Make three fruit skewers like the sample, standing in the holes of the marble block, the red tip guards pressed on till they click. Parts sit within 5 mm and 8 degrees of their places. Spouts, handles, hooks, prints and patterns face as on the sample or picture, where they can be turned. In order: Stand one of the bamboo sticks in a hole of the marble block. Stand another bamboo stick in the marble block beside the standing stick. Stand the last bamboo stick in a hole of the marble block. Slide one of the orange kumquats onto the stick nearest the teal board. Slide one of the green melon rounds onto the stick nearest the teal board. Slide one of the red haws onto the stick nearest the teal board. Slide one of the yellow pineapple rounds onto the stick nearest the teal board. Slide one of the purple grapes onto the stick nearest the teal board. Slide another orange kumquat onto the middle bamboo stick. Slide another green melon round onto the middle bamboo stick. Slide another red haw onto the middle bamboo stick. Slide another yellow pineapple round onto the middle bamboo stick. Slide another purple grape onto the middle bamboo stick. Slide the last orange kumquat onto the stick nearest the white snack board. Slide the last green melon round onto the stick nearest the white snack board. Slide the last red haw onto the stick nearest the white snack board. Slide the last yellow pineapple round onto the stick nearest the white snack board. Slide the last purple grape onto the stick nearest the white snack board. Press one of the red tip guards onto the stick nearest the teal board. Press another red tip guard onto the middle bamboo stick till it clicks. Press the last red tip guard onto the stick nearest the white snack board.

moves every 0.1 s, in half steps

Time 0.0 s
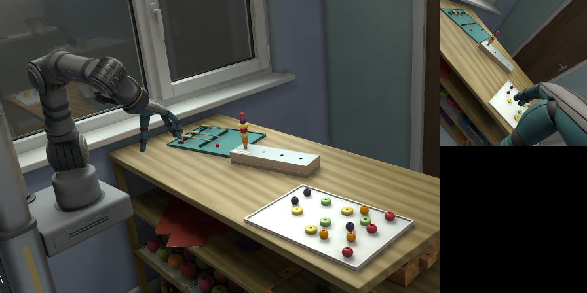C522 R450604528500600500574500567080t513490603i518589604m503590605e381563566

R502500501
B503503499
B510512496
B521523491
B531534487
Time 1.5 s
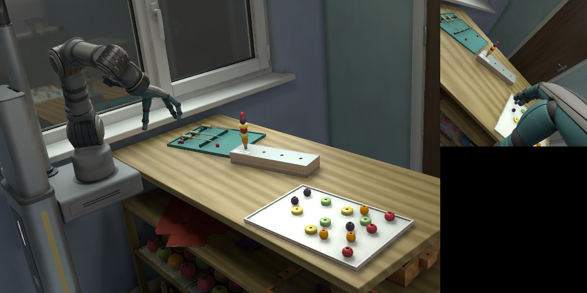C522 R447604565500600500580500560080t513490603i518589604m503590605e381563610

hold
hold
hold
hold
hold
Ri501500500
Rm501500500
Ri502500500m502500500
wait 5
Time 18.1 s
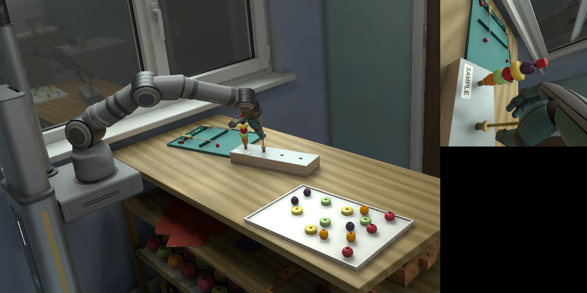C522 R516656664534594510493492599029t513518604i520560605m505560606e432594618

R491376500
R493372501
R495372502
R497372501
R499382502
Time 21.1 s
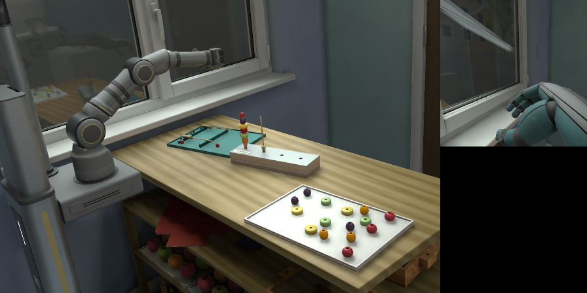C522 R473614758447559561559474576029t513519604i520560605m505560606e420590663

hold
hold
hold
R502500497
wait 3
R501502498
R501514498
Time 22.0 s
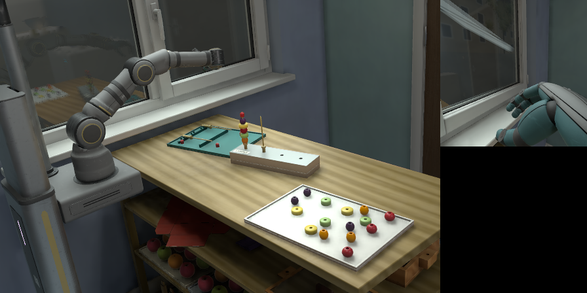C522 R473615757447559561559474576029t513519604i520560605m505560606e421590663

R501532498
R501562498
R501586498
R501612498
R501626498
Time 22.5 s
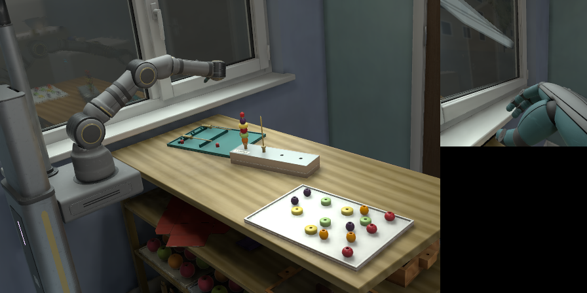C522 R473628757447559561559474576029t513519604i520560605m505560606e423593663

R501634498
R500636500
R500636500
R498634503
R494626506499500497500
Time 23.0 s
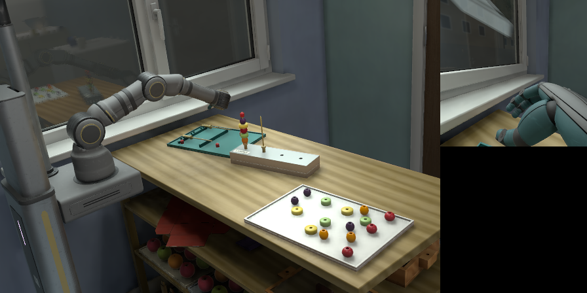C522 R473657757447559561559474576029t513519604i520560605m505560606e428606664

R492614509
R488588514
R486564517
R488534514
hold
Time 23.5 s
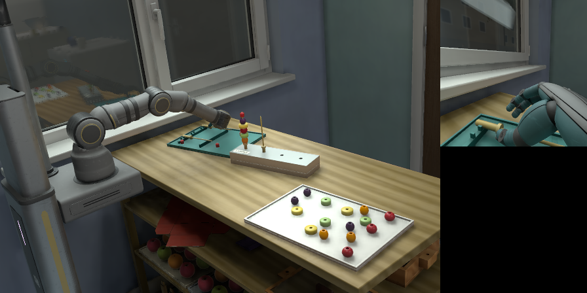C522 R471676760448560561559474577029t513519604i520560605m505560606e430619667

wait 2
R501498498
hold
R492502507t500505500i500496500m501494499
R477508521e487498515
R470514529t500505500i500496500
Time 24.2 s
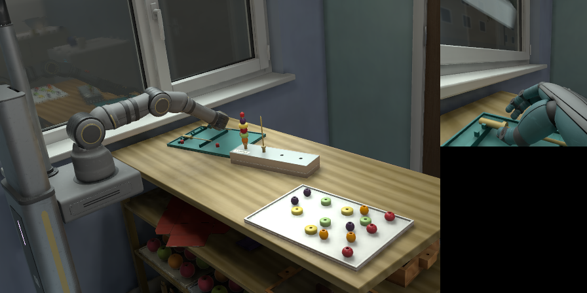C522 R468677762448560561559474576021t513522604i520557605m506555605e429619668

R477520524t500504500i500496500m500495500
R490520513t500504500i500496500
R499516506t500504500i500496500m500496500
Rt500504500i500496500m500495500
Rt500504500i500496500m500495500
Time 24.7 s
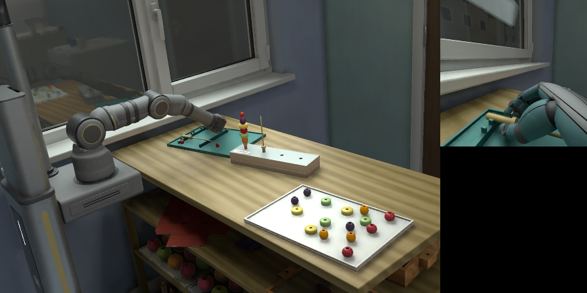C522 R466681765448560561559474576010t513528605i520551605m506549605e428622670

Rt500504500i500496500m500495500
Rt499500500i500495500m499500500
Ri500495500
Rt500504499i500499500m500497499
Rt500507498m500496499
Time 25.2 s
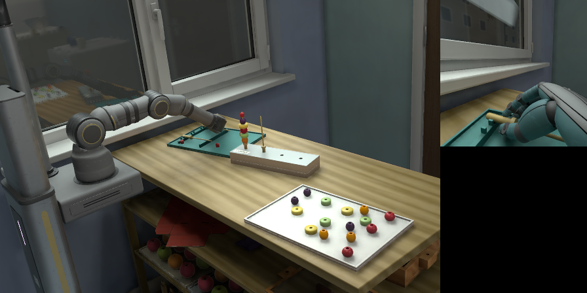C522 R466681765448560561559474576007t513528605i520548606m505548605e428622670

hold
Ri499499499
Rt500505499
R501490498
R501476498
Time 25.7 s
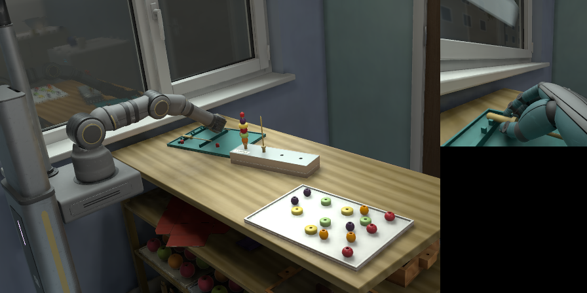C522 R466680765448560561559474576006t513529605i520549605m505547606e428622670

R506458490
R513444473
R526436450496502495500
R535430430488506489500
R541428415483508481500
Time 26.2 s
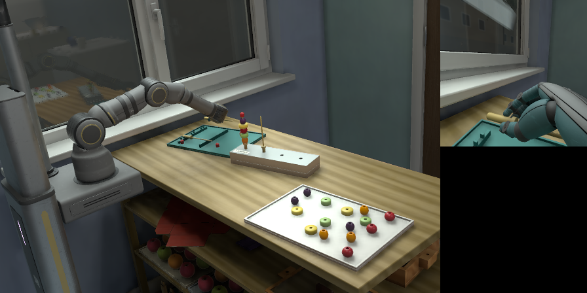C522 R471668757452564560560474576006t513529605i520549605m505547606e428610666

R545426404479510477500i500498499
R548426398477510476500
R552426396475510475500
R551426398475508475500
R551426398476508473500
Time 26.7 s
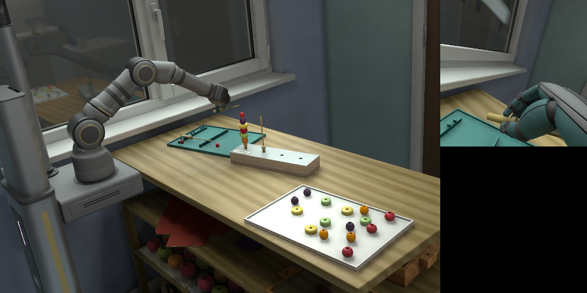C522 R482653735469581550560476576006t513529605i520548605m505547606e423589657

R551428398476508473500
R552428399478506474500
R553430397477506476500
R555430398477504476500
R555432398477502476500
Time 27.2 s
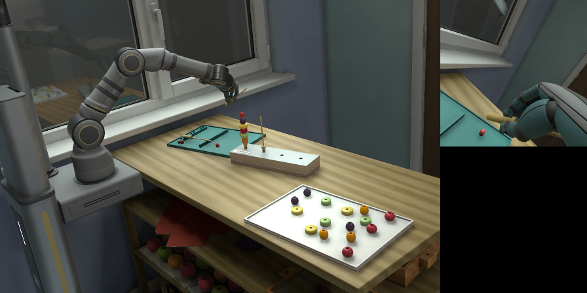C522 R494638713489592537559477577006t513529605i520548605m505547606e417578650

R557432399478500474500
R558436397478500474500e495488484
R560438398480498475500e502494485
R561442396480496475500t501505498m500496498
R563446396480494475500
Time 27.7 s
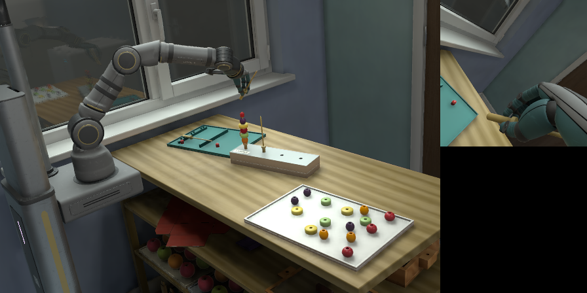C522 R508625690506597522554478581006t513529605i520548605m505547606e416576646

R564450394480494475500
R566456395479492477500
R568466391479490477500
R569482390479488477500
R567508393480488475500
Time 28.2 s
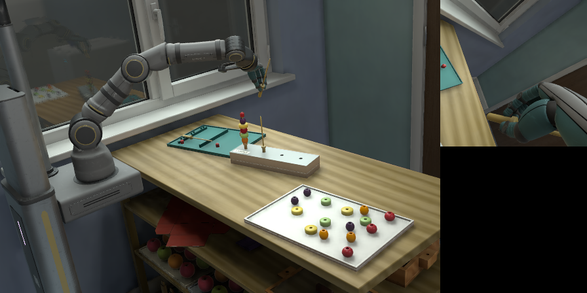C522 R523618667523597508544482588006t514529604i520548605m506547605e424582639

R562540402480486475500
R550576420479484477500
R533606445477484476500
R517624470477484476500
R507634488477482476500
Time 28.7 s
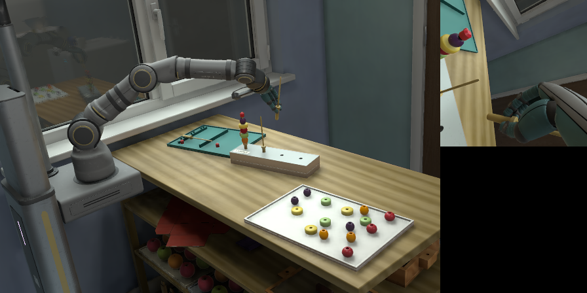C522 R532636653540592497531490595006t514529604i520548605m506547605e430589634

R499632497478482478500e502506508
R497624501480482479500e508512507
R496606503482486483500
R497582501487488486500
R498554499492492491500
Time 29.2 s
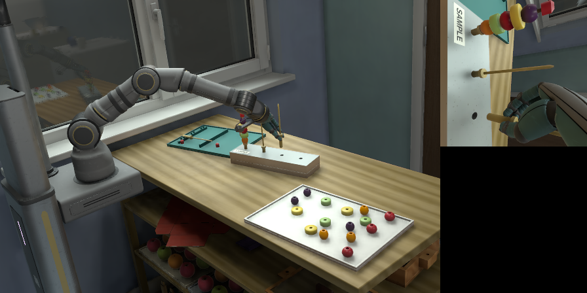C522 R532660653553585491519499598006t514529604i520548605m506547605e431591635

R500528500
hold
hold
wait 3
R499498502t499505499i500499500
hold
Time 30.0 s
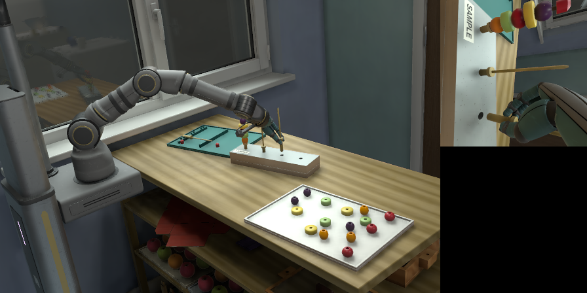C522 R532662652554584491518500598006t514529604i520549605m506547605e432592634

hold
hold
R501508503492500502500
R501516503484500505500
R500520504
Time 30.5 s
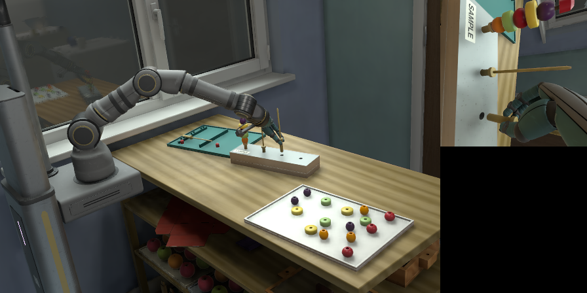C522 R532663653553584488518503598006t514529605i520549605m506547605e432593636

R499516502491500504500
R500512500497500501500
R501510498
R500512500
R500512500
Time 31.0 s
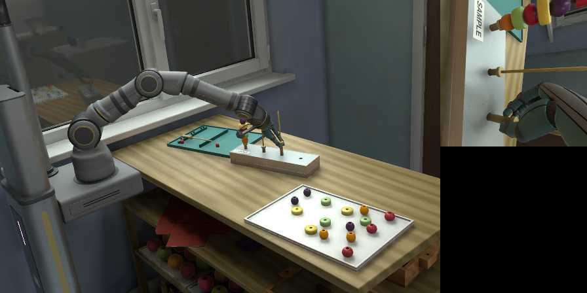C522 R532666653552584484517508598006t514529605i520549605m506547605e433594637

hold
hold
hold
R500508500
R500516500
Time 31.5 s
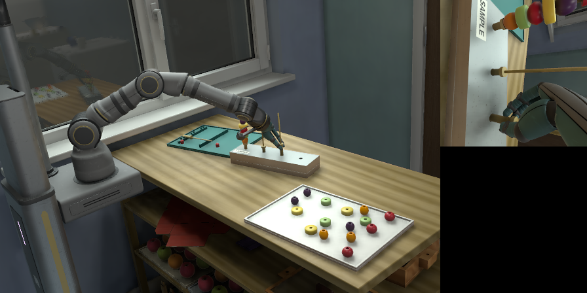C522 R532667653552584484517508598006t514529605i520549605m506547605e433595637

R500522500
R500520500
R500516500
R500510500
hold
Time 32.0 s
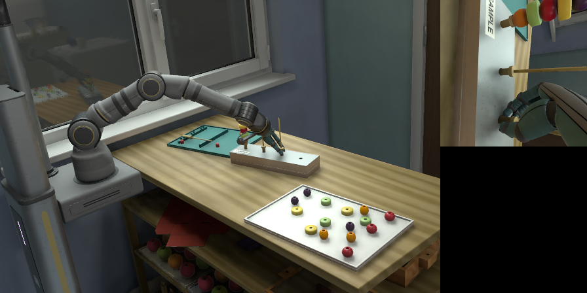C522 R532672653552584484518508598006t514529605i520549605m506547605e434597636

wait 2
R500498500t500502499m500498499
R500496500t501500500i500499500m500499500
Rt500499500i500501500m500501500
R500496500t500499500i500502500m500502500
Rt499498500i500503500m500503500
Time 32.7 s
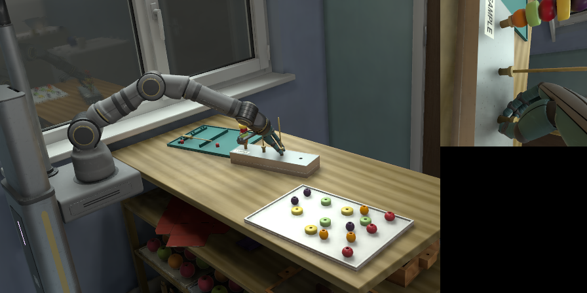C522 R532671653552584484517508598008t514528605i520549605m506548606e434596636

R500494500t500497500i500504500m500503500
R499482502t499492500i500509500m500510500
R497462501t499492500i500509500m500510500
R495434502
R493408501
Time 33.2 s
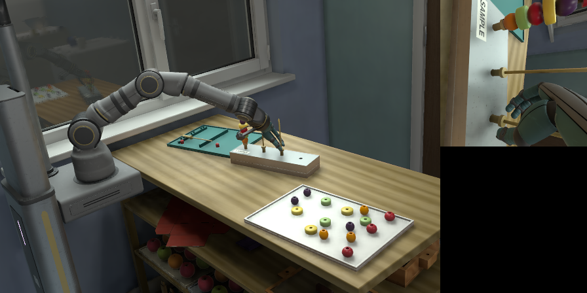C522 R532666653552584484517507598026t513520605i520559605m506559606e433594637

R493386501
R491374504
R482376520503502502500
R469390538508504507500
R457418563518510513500
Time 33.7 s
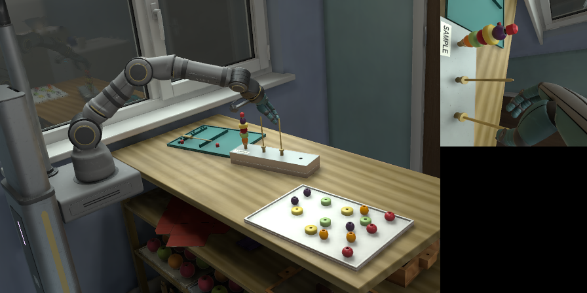C522 R528641656551585485518506598029t513519605i520560605m506560606e425583638

R449444582526514519500e461464529
R444466595532518525500
R441476600533520528500
R439486601534520529500
R436492602534520529500
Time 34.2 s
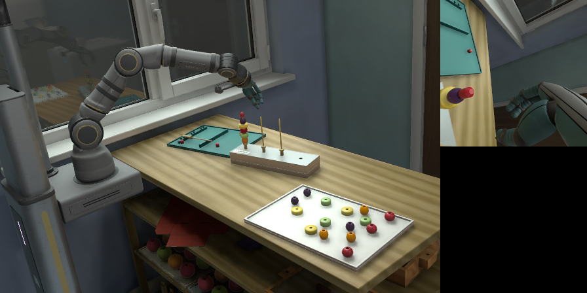C522 R516633675535594499531490594029t513519605i520560605m506560606e417576644

R432502600533518530500
R428512599532516532500
R426528594531516534500
R423544588529514535500
R422556582528512536500
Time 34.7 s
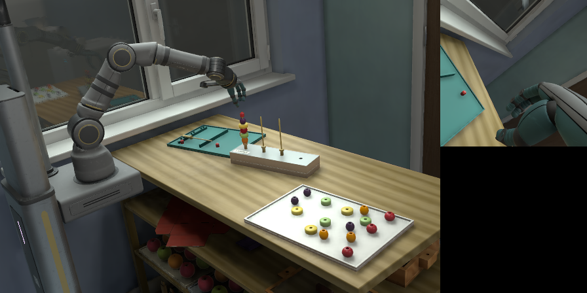C522 R501635695515597517546478586029t513519605i520560605m506560606e412573646

R419564578526510540500
R418568576525510542500
R420570572522508542500
R421572568519504543500
R421574563519502543500
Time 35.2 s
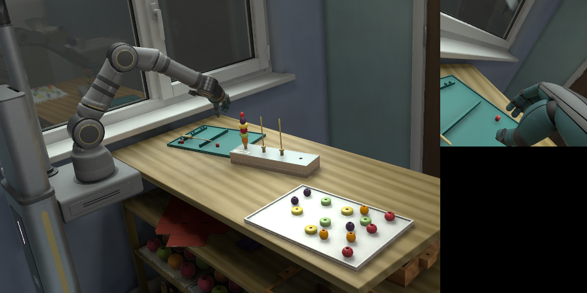C522 R481651714486592535559479578029t513519605i520560605m506560606e412574649

R422574562518500545500e524530527
R422574562518500545500
R423572560516498546500
R423570560516496546500
R428566554515496543500
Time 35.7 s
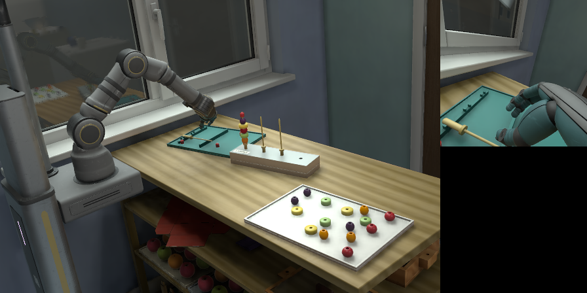C522 R465665726460580545564489576029t513519605i520560605m506560606e418582655

R435562551512494539500
R448550540510496531500
R463538530507496525500
R479522518506498515500
hold
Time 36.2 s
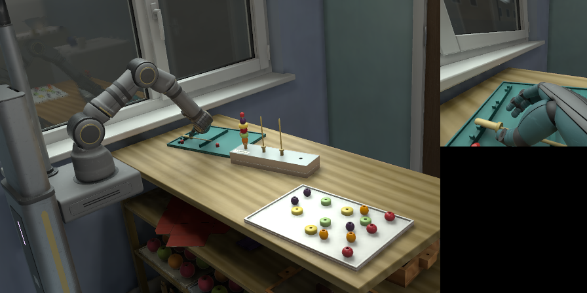C522 R452676736439562549563500578029t513519605i520560605m506560606e424591659

R497502501
hold
hold
hold
R484504512t500504500i500497500m500496500
R471510523t500507500i500495500m500494500
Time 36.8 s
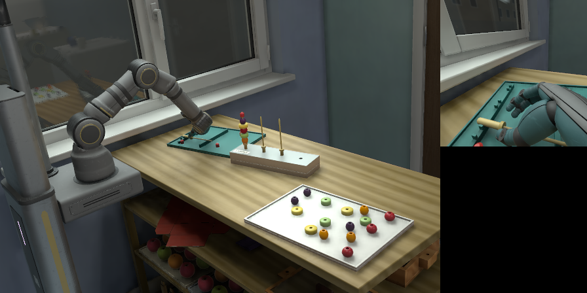C522 R450677737439562549563500578026t513520605i520559605m506558606e424591659

R468518524m500494500
R480522514t500505500i500495500m500494500
R494518503t500505500i500495500m500494500
R499512502t500505500i500495500m500494500
Rt500505500i500495500m500494499
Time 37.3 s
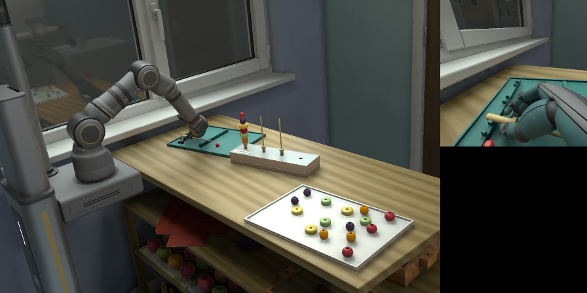C522 R447681739439562549563500578010t513528605i520552605m506550606e424593661

Rt500505500i500495500m500494499
Rt500500499i500495500m500499499
Ri499494500
Rt500507498i499499499m499497498
Rt500509498m499496499
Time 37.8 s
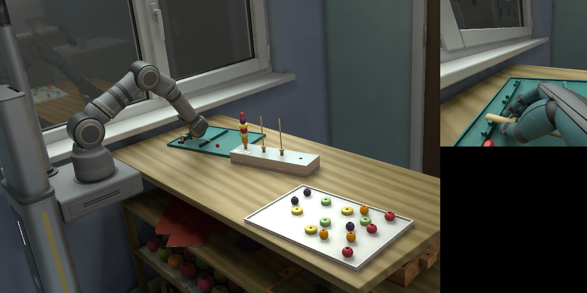C522 R447681739439562549563500578006t513529605i520547606m506548605e424594661

R501500498
Rt500506498i500499499
Rt500505499i499497500
R501496498i499497499
R500484500
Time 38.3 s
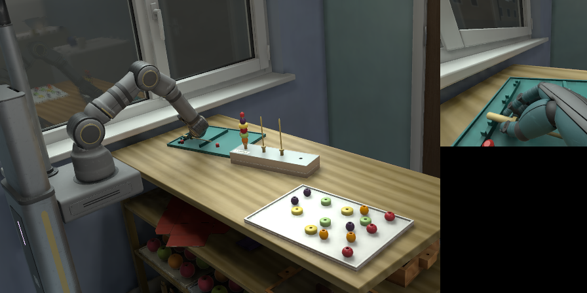C522 R447681739439562549563500578006t513530605i520549605m505547606e424593661

R501468498
R507448495
R515432490498500499500
R524422486496498491500
R528416483490494481500
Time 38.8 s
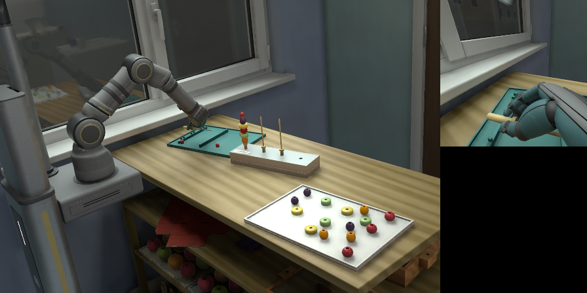C522 R449668738440564548562499578005t513530605i520549605m505547606e421587659

R531410481486490472500
R534404480483490465500
R538402478482488462500
R538402478483488461500
R538402478483488461500
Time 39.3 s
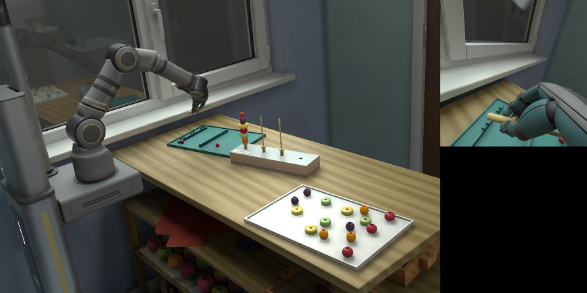C522 R457649733456583535555493583005t513530605i520549605m505547606e411575655

R538402478483488461500
R538402478480488461500
R539404476480488461500
R535412478483490465500
R530422480485490469500t500506498
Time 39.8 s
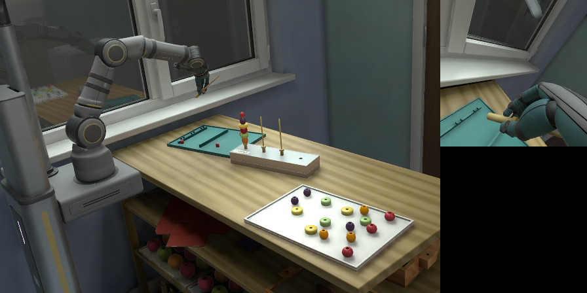C522 R466629728479596521545491589005t513530605i520549605m505547606e403570652

R522440485489492475500
R518456489492494482500m500496498
R510474494t499506498
hold
R503498499498500499500
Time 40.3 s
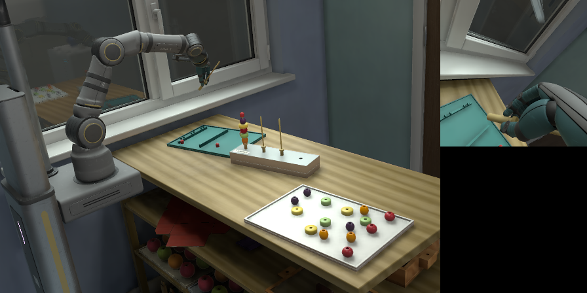C522 R469622726489598516541490591005t512530605i520549605m505547606e401568652

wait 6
R501500498
hold
hold
B500497500
B500490500
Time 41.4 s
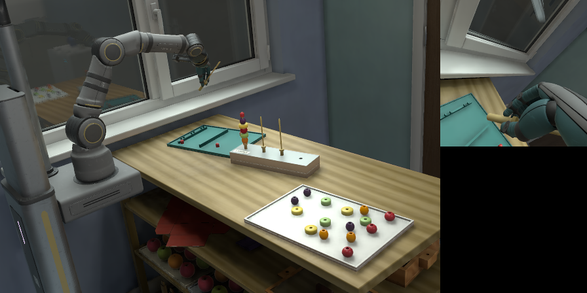C522 R469622726489598515541491591005t512530605i520549605m505547606e401568652

B500480500
B500468500
B500457500
B500447500
B501440500
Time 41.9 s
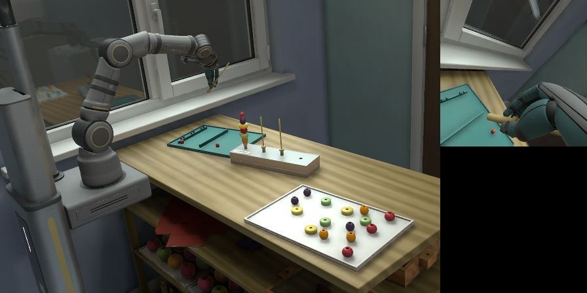C522 R479622713489598515541491591005t512530605i520549605m505547606e411568638

B501434500
B501429500
B500426501
B500426501
B500428500
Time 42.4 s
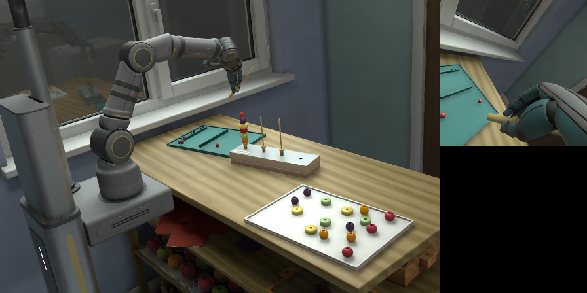C522 R500622685489598515541491591005t512530605i520549605m505547606e432568611

B500431500
B500435500
B501442500
B501450500
B500460500
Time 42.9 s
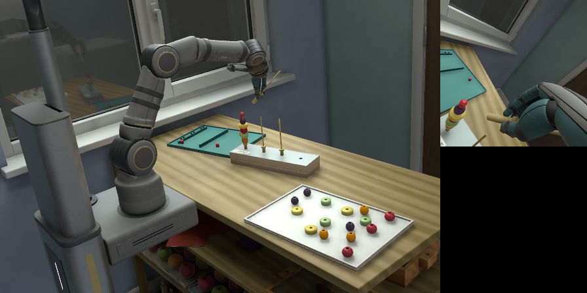C522 R520622660489598515541491591005t512530605i520549605m505547606e451568587

B500470500
B500482500
hold
hold
hold
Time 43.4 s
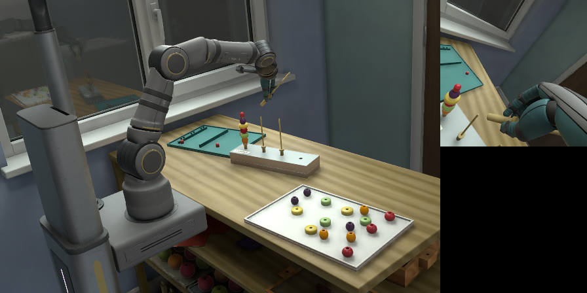C522 R524622654489598515541491591005t512530605i520549605m505547606e456568580

hold
hold
R514500492498498495500
R528502483495496488500
R549510470489494478500
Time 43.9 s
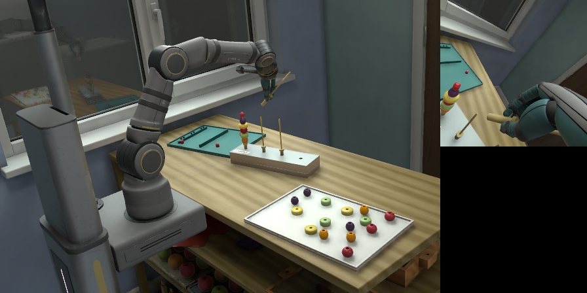C522 R526622653492599514540490591005t512530605i520549605m505547606e457569580

R564520460486492472500
R572538458483490465500
R570560457483488461500
R558582466482488458500
R542598473482488458500
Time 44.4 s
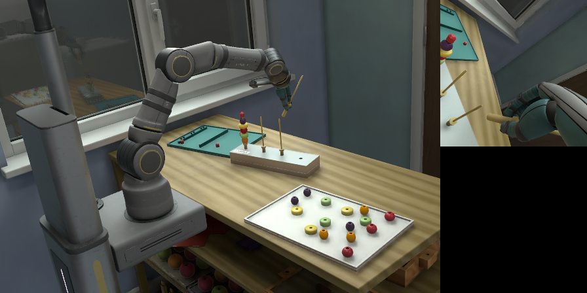C522 R541632645516599503531492595005t512530605i520549605m505547606e461571580

R528606483480488459500
R519610487480488459500
R512608491481488460500
R508602493484490463500
R506582494486492472500
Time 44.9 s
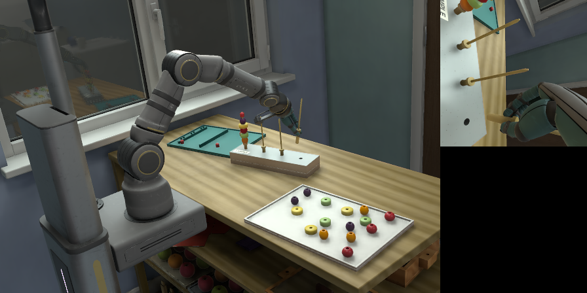C522 R546654642545589493521497598005t512530605i520549605m505547606e466574580

R505560496489494478500
R502532497
hold
R500502500
hold
hold
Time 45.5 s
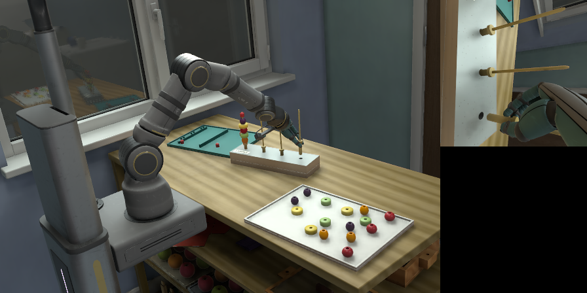C522 R547662641553584490518500598005t512530605i520549605m505547606e470576578

hold
R500510500495500497500
R497518501491500495500
R497520501
R497514501
R501510498
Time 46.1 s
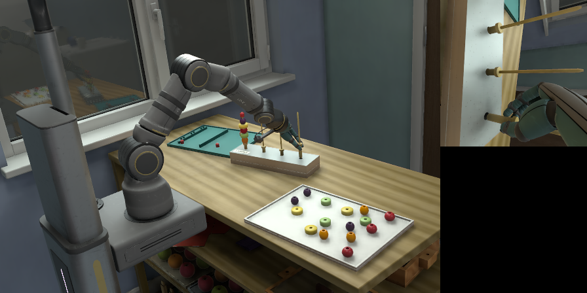C522 R546665641555582487518503598005t512530605i520549605m505547606e470577580

R501510498
R501512498
R500512500
hold
hold
